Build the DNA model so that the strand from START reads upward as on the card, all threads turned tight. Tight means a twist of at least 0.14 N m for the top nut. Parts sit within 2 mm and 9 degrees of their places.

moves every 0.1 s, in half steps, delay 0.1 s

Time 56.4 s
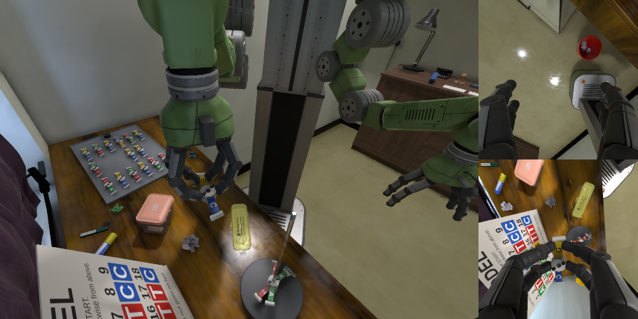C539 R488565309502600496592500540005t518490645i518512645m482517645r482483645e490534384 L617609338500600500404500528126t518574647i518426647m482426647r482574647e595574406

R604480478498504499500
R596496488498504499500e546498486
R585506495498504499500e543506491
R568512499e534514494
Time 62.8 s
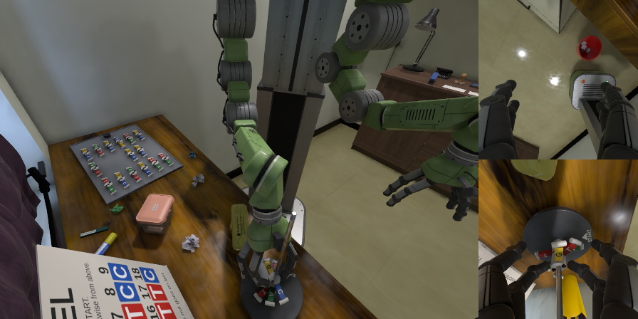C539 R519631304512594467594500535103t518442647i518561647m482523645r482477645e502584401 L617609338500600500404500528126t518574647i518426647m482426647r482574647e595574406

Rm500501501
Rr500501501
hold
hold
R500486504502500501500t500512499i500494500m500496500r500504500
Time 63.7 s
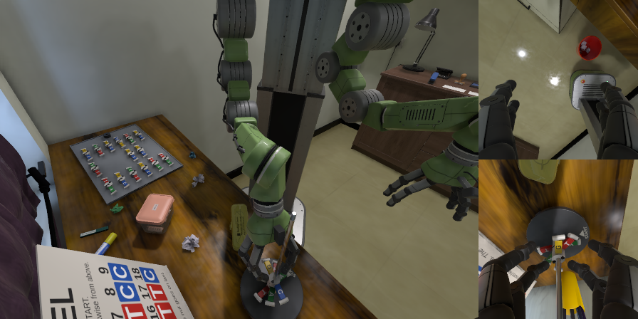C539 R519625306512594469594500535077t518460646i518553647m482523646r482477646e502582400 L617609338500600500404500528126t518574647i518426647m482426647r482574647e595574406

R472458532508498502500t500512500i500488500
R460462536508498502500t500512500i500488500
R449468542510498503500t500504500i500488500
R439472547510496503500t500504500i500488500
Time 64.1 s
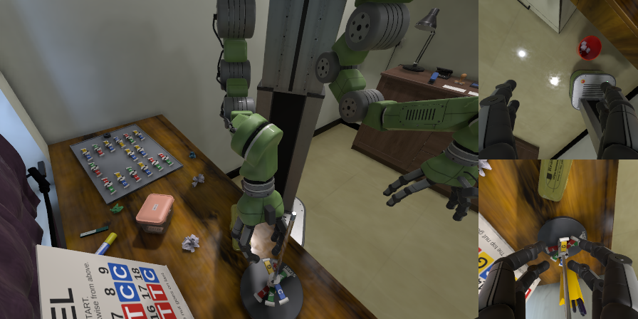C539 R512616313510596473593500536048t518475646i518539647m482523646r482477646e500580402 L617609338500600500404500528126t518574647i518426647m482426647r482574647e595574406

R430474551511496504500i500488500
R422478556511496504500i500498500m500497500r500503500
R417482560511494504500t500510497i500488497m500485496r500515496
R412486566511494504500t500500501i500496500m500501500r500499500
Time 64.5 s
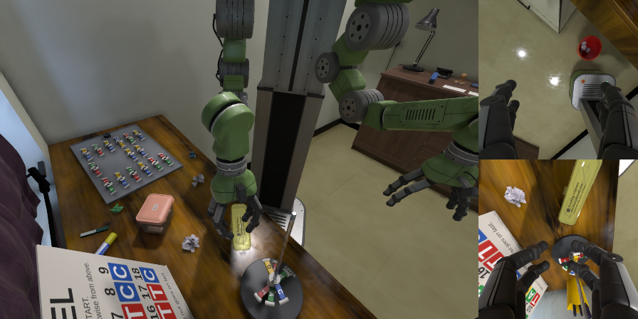C539 R497611323508598480592500539035t518477646i518528647m482521646r482479646e495578407 L617608338500600500404500528126t518574647i518426647m482426647r482574647e595574406

R408488568511494504500t500498501i500496500
R403492572513492505500i500500501m500508502r500492502
R401494576512492507500t500498500
R399496579510492506500
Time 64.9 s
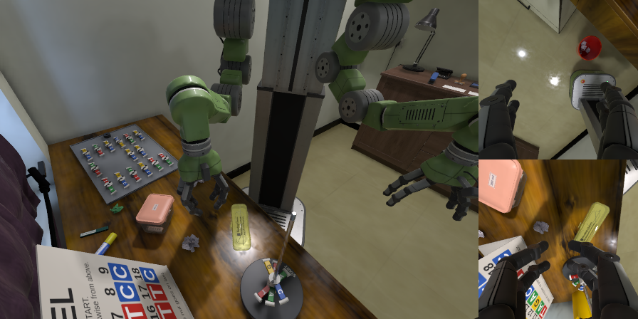C539 R477609338506599487590500543029t518478647i518523646m482522646r482478646e490575415 L617608338500600500404500528126t518574647i518426647m482426647r482574647e595574406

R397500583511492504500
R396502587511490504500
R397504590510490506500
R398506593509492505500
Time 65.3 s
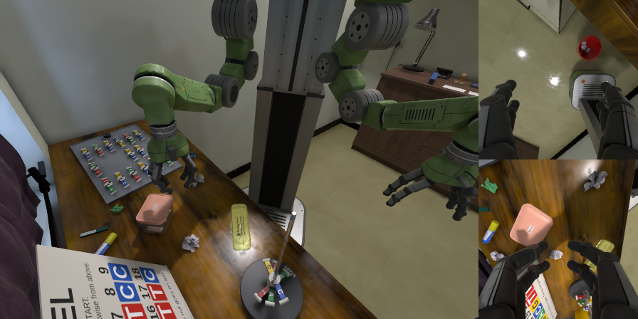C539 R458608353504600493588500548030t518477646i518523646m482522646r482477646e486572423 L617608338500600500404500528126t518574647i518426647m482426647r482574647e595574406

R400508596509492505500
R403510600507490504500
R406512602505490503500
R411514605505490503500
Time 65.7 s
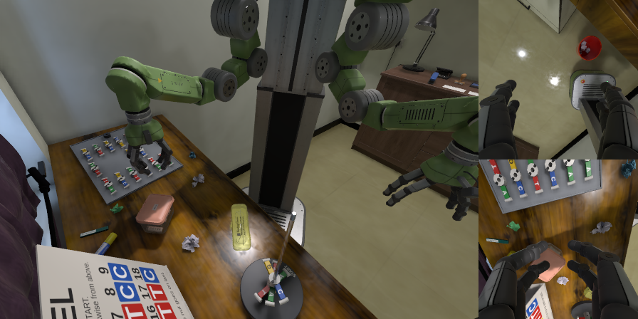C539 R435610375502600498584500555030t518477646i518523646m482522646r482477646e483569431 L617608338500600500404500528126t518574647i518426647m482426647r482574647e595574406

R416518606505490503500
R423524605502490504500
R427530606501490503500
R435534605502490501500
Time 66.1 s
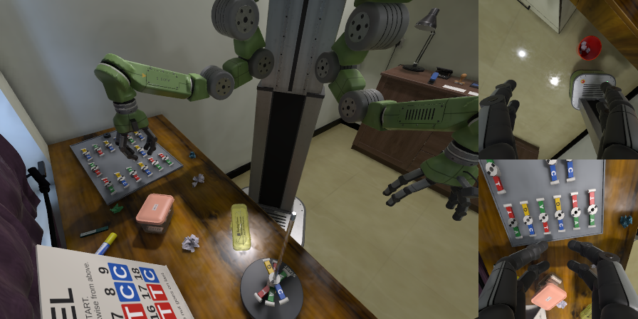C539 R417614396500600499580500560030t518477646i518523646m482522646r482477646e481569436 L617608338500600500404500528126t518574647i518426647m482426647r482574647e595574406

R438538603500492500500
R446540598500492500500
R452540592498492499500
R458540586498492499500
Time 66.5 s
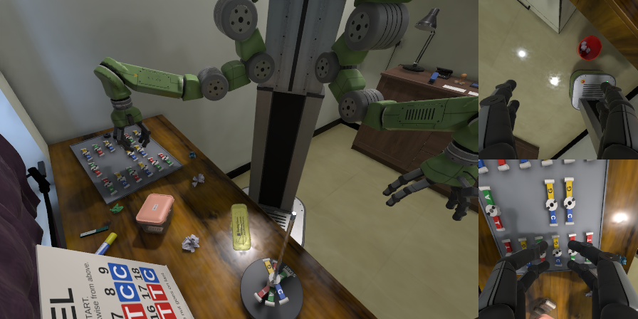C539 R404622417502600498576500565030t518477646i518523646m482522646r482477646e477571439 L617608338500600500404500528126t518574647i518426647m482426647r482574647e595574406

R462538580498494499500
R470536570500494500500
R475532562499494502500
R481526547499496502500
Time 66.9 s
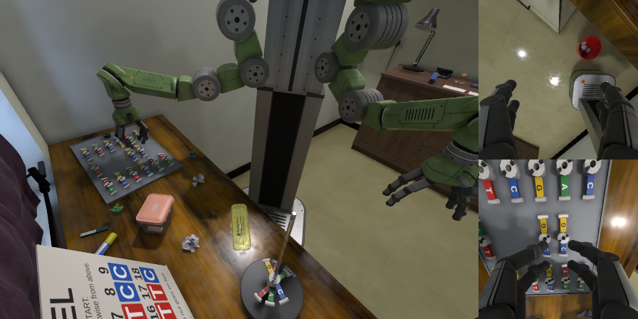C539 R397630432504600497573500569030t518477646i518523646m482522646r482477646e471573442 L617608338500600500404500528126t518574647i518426647m482426647r482574647e595574406

R487518534500498500500
R495514520
R499510509
R501506503
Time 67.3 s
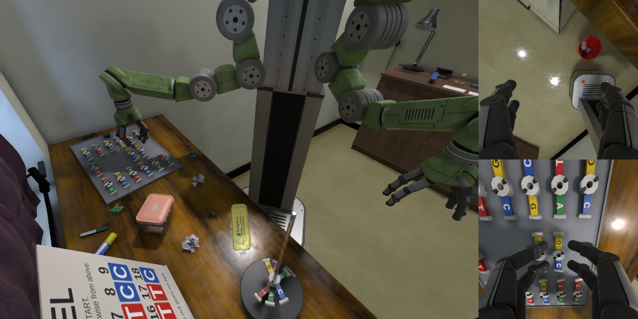C539 R394634438504600496572500570030t518477646i518523646m482522646r482477646e468575444 L617608338500600500404500528126t518574647i518426647m482426647r482574647e595574406

hold
hold
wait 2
R503498499
hold
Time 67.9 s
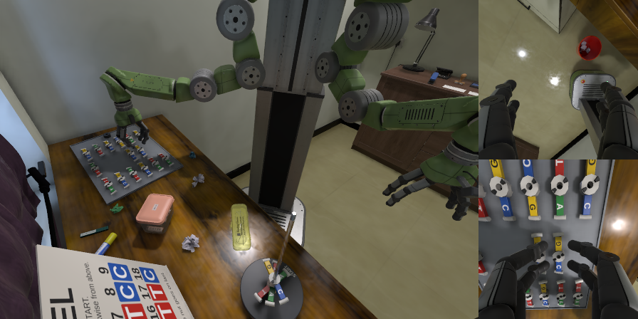C539 R394635438504600497572500570030t518477646i518523646m482522646r482477646e469575444 L617608338500600500404500528126t518574647i518426647m482426647r482574647e595574406

R503500499
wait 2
R502498501
R504500500
R510502499
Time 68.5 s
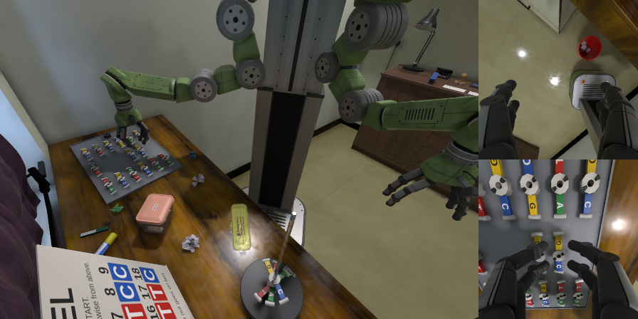C539 R394635438504600497572500570030t518477646i518523646m482522646r482477646e469575444 L617608338500600500404500528126t518574647i518426647m482426647r482574647e595574406

R518504497502502504500
R524506496504502505500
R525506497504502505500
R517504499
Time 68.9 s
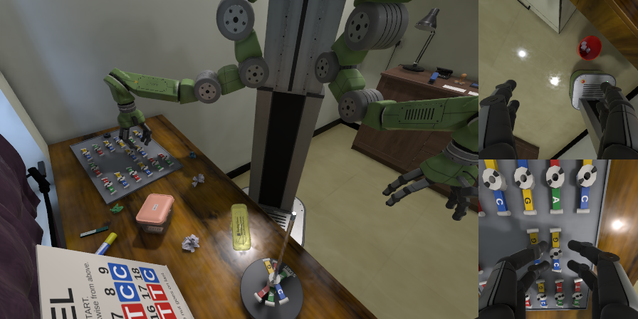C539 R397636437502600498572500569030t518477646i518523646m482522646r482477646e473577444 L617608338500600500404500528126t518574647i518426647m482426647r482574647e595574406

R510506499502500501500
R503512499
R502516501
R501516503
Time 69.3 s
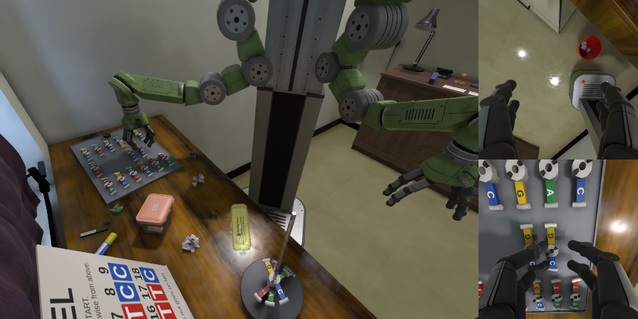C539 R400638437500600500573500569030t518477646i518523646m482522646r482477646e476578444 L617608338500600500404500528126t518574647i518426647m482426647r482574647e595574406

R501514503
R503508502
R507502504
R511500509
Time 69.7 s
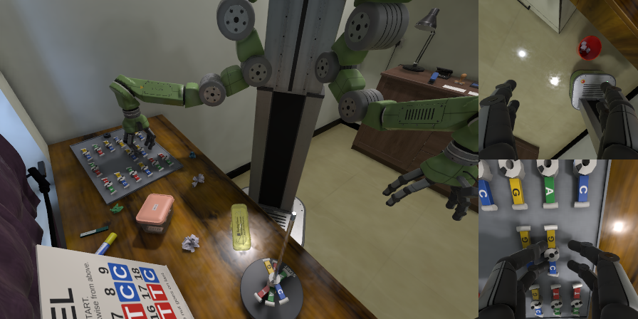C539 R400641437500600500572500569030t518477646i518523646m482522646r482477646e476579444 L617608338500600500404500528126t518574647i518426647m482426647r482574647e595574406

R512498512
R510498511
R507492509
R502480504
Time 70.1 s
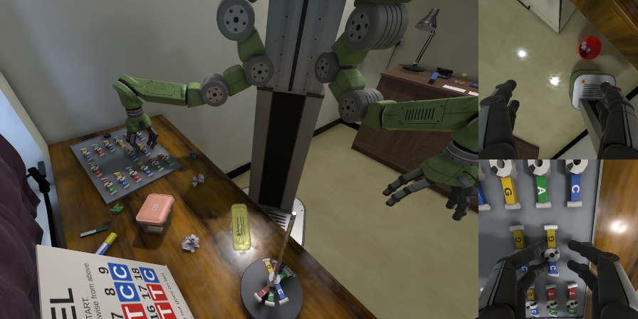C539 R402641439500600500573500569030t518477646i518523646m482522646r482477646e478579444 L617608338500600500404500528126t518574647i518426647m482426647r482574647e595574406

R491474504498500499500
R472474509494500494500
R466478510492500493500
R480488507
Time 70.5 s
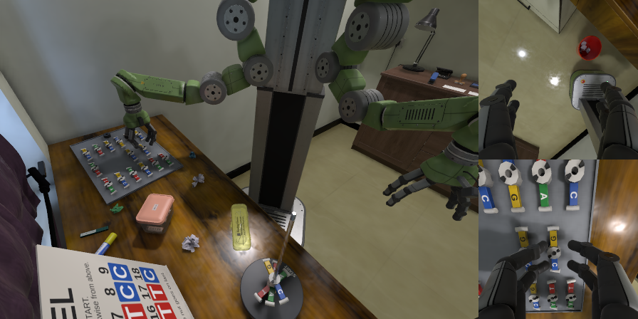C539 R400636440502600498572500569030t518477646i518523646m482522646r482477646e475577445 L617608338500600500404500528126t518574647i518426647m482426647r482574647e595574406

hold
hold
hold
hold
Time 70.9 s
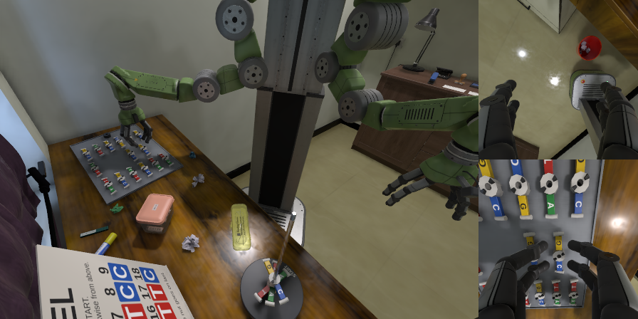C539 R397635440504600496573500569030t518477646i518523646m482522646r482477646e472576445 L617608338500600500404500528126t518574647i518426647m482426647r482574647e595574406

R502506501
R502516504
R502524504
R502528501
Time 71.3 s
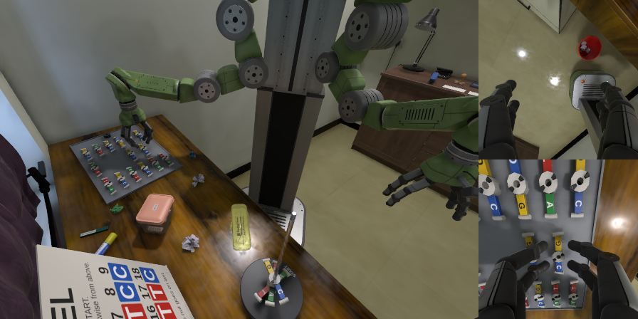C539 R397636440504600496572500569030t518477646i518523646m482522646r482477646e472576445 L617608338500600500404500528126t518574647i518426647m482426647r482574647e595574406

R500524500
R502518501
R502510501
hold
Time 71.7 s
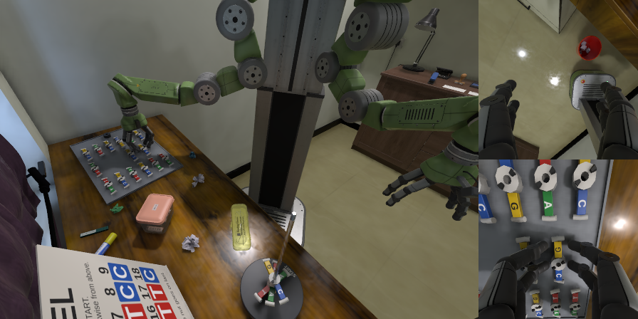C539 R397642440504600496572500569030t518477646i518523646m482522646r482477646e472579445 L617608338500600500404500528126t518574647i518426647m482426647r482574647e595574406

hold
Rt500505500i500496500m500496500r500504500
hold
Rm500496500r500504500
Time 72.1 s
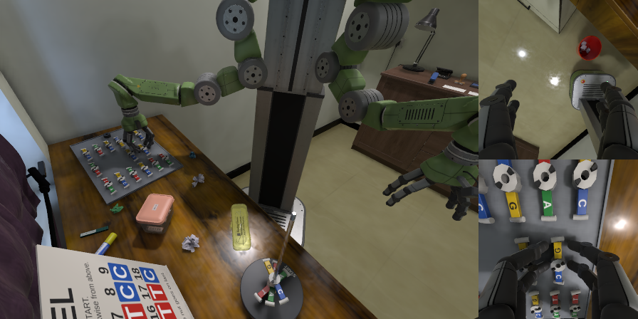C539 R397642440503600496573500569026t518479646i518522646m482521646r482479646e472579445 L617608338500600500404500528126t518574647i518426647m482426647r482574647e595574406

Rt500505500i500496500m500496500r500504500
Ri500496500m500501500r500499500
Rt500505500r500499500
R502500501500498500500t500505500i500496500
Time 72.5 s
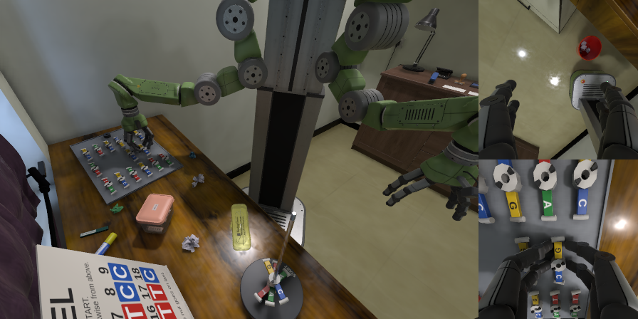C539 R397642440503600496573500569017t518484646i518518646m482519647r482481647e472579445 L617608338500600500404500528126t518574647i518426647m482426647r482574647e595574406

Ri500496500
Rt500505500i500496500
Rt500499500i500499500
R501496503t500509496i500487495m500486495r500514495
R501490503t500518491i500474487m500473488r500527488
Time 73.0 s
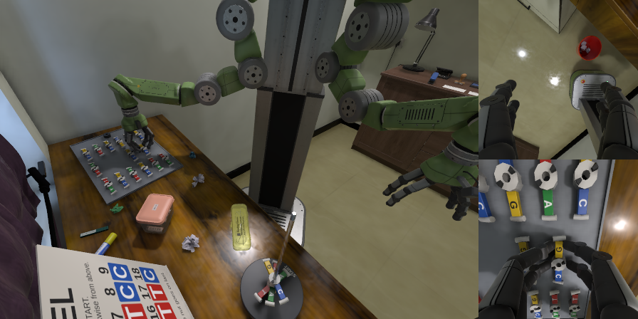C539 R397642440503600496572500570010t518489647i518515647m482520647r482480647e472579445 L617608338500600500404500528126t518574647i518426647m482426647r482574647e595574406

R500476500t500525485i500466479m500465481r500535481
R501466498t500524486i500467480m500466482
R503460488r500533482
R508460472t500522487r500532483
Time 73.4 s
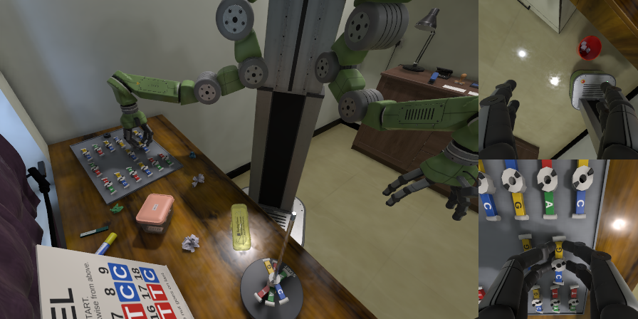C539 R397638440503600496572500569005t518491645i518512645m482518645r482483645e472577445 L617608338500600500404500528126t518574647i518426647m482426647r482574647e595574406

R512460453500498500500
R514458441
R519458430501498498500e503492483
R522456417499496497500e501494482
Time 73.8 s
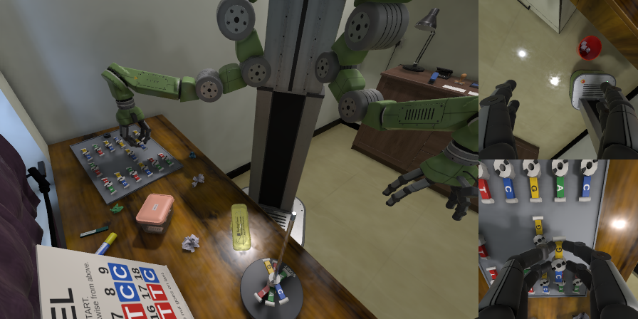C539 R399629431503600496571500570005t518491645i518512645m482518645r482483645e474574443 L617608338500600500404500528126t518574647i518426647m482426647r482574647e595574406

R525456408498496499500e499498478
R529454401500496500500e498494476
R533454394500496500500
R536454389498496499500
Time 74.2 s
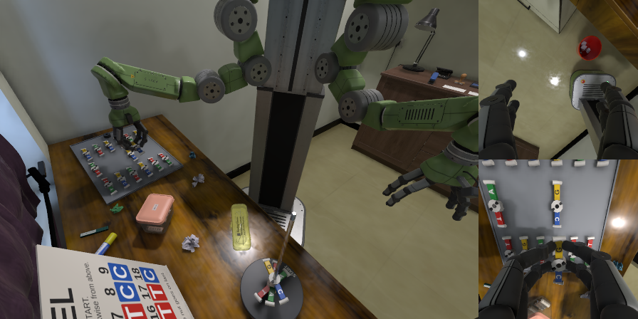C539 R405620412503600497569500572005t518491645i518512645m482518645r482483645e474574438 L617608338500600500404500528126t518574647i518426647m482426647r482574647e595574406

R541456385498496499500
R545454382498494499500
R548452384498494499500
R552452386498494499500
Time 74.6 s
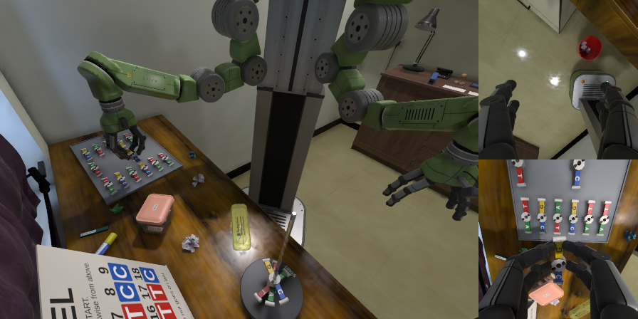C539 R413611387503600498567500574005t518491645i518512645m482518645r482483645e473569430 L617608338500600500404500528126t518574647i518426647m482426647r482574647e595574406

R556452387497494498500
R558452388
R562450393497496498500
R567448396497494498500
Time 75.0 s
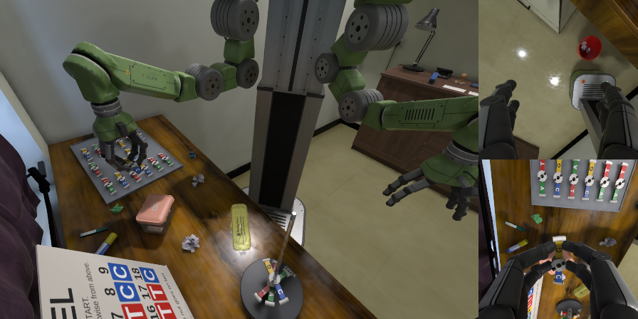C539 R425601363504600497564500577005t518491645i518512645m482518645r482483645e471563419 L617608338500600500404500528126t518574647i518426647m482426647r482574647e595574406

R572446399497494498500
R576444404497496498500
R582444409497496498500e517452445
R586442414495496497500
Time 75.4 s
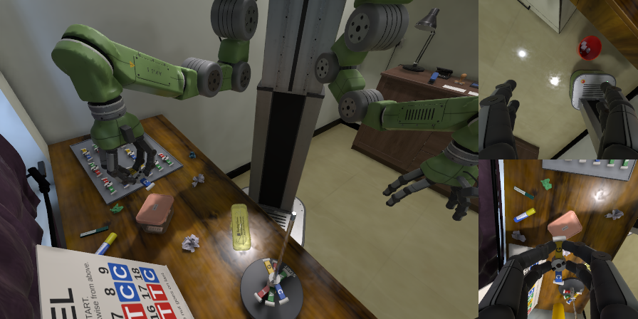C539 R440590341505600497561500579005t518491645i518512645m482518645r482483645e473555406 L617608338500600500404500528126t518574647i518426647m482426647r482574647e595574406

R590440419495496497500
R595442424496496495500
R598442430496496495500
R601444437
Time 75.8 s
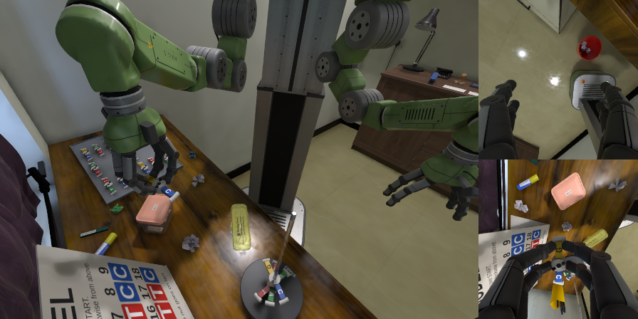C539 R460578323507600495559500581005t518491645i518512645m482518645r482483645e478544394 L617608338500600500404500528126t518574647i518426647m482426647r482574647e595574406

R604446443497498498500
R605450449498496499500
R605458458
R604466467499498502500
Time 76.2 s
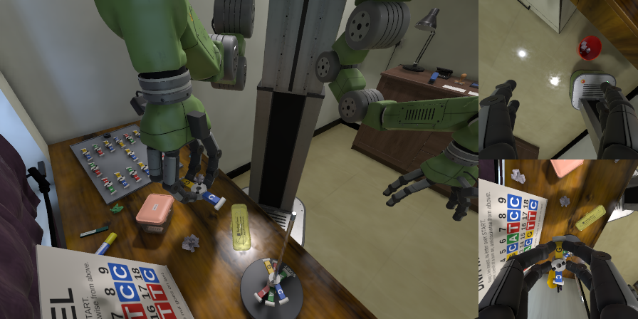C539 R482567310508600495557499582005t518491645i518512645m482518645r482483645e487535384 L617608338500600500404500528126t518574647i518426647m482426647r482574647e594574406

R598480477501498503500
R592492483501498503500e547482479 Le501502498
R582500488501498503500
R571506494
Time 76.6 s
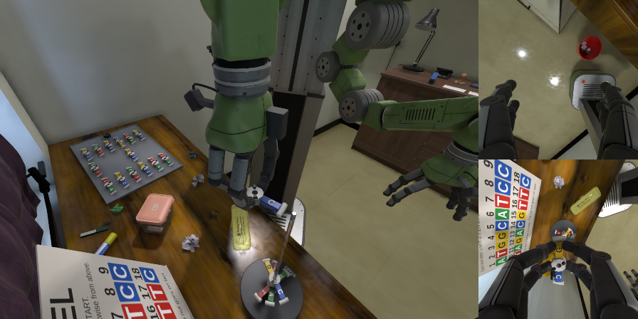C539 R504562304506600496556499583005t518491645i518512645m482518645r482483645e498530378 L617609338500600500404500528126t518574647i518426647m482426647r482574647e594574406

R557510499499500502500
R541510501501500503500
R522510502
R508510502
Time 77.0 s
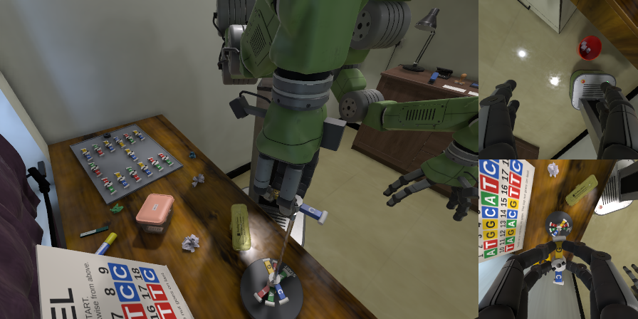C539 R516564303504600497555500583005t518491645i518512645m482518645r482483645e505530376 L618609338500600500404500528126t518574647i518426647m482426647r482574647e595574406

hold
hold
R496498502498500499500
R498498503
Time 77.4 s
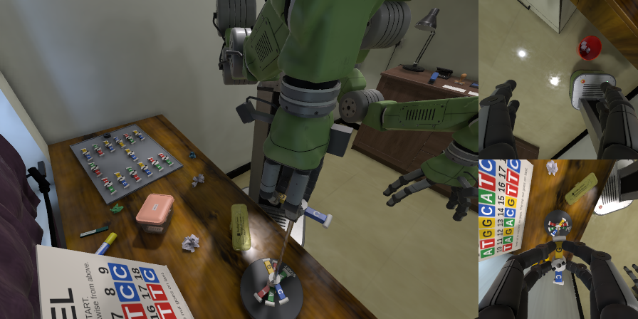C539 R518566303504600497555500583005t518491645i518512645m482518645r482483645e505532376 L617609338500600500404500528126t518574647i518426647m482426647r482574647e595574406

hold
hold
R498500503
hold
R498500503
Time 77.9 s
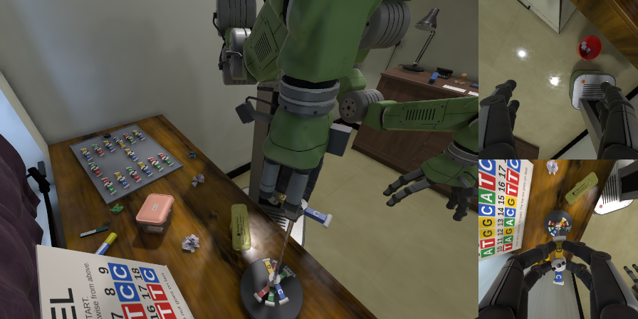C539 R518566303504600497555500583005t518491645i518512645m482518645r482483645e505532376 L617609338500600500404500528126t518574647i518426647m482426647r482574647e595574406

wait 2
Ri500467479
R498498503
R495498504
hold
R497498505
hold
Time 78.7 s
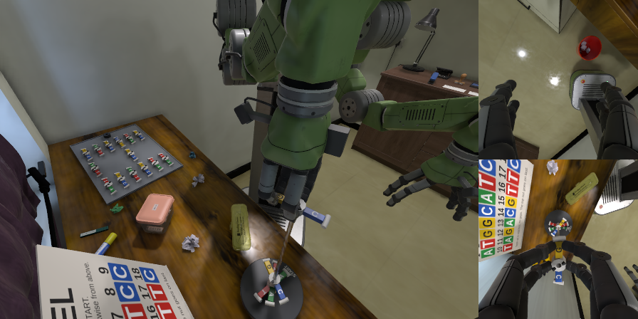C539 R517566303504600497555500583005t518491645i518512645m482518645r482483645e505532376 L617609338500600500404500528126t518574647i518426647m482426647r482574647e595574406

hold
R501502503
R501504503
R499508502
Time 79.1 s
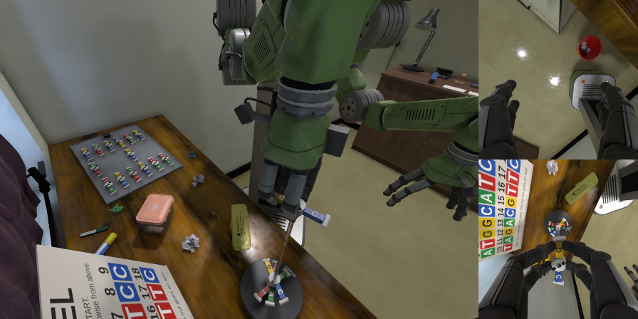C539 R518566303504600497555500583005t518491645i518512645m482518645r482483645e505533376 L617609338500600500404500528126t518574647i518426647m482426647r482574647e595574406

R498512503
R498516503
R498516503
hold
